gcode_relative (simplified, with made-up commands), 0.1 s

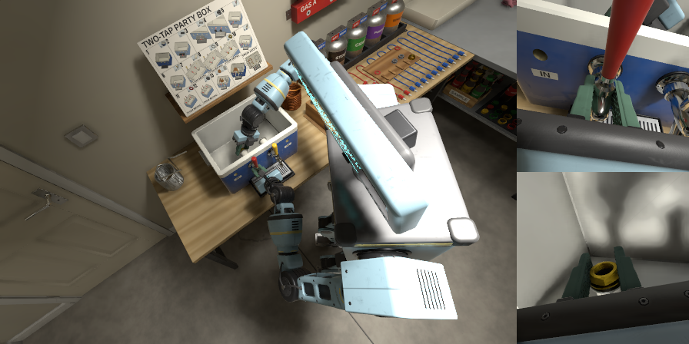R 472 -323 147, 41 28 -87, -71 -51 -49, 30. L 387 -219 163, 56 -74 -37, -80 -60 -2, 23. Base. Camera 207 273 1079, 17 -46 -87, -99 -5 -16

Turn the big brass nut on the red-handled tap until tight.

T1 G91 G1 X-0.6 Y-1.2 Z-0.8 A-3.8 B4.9 C-0.2 S0.0
T2 G91 G1 X0.0 Y0.0 Z0.0 A0.0 B0.0 C0.0 S0.3
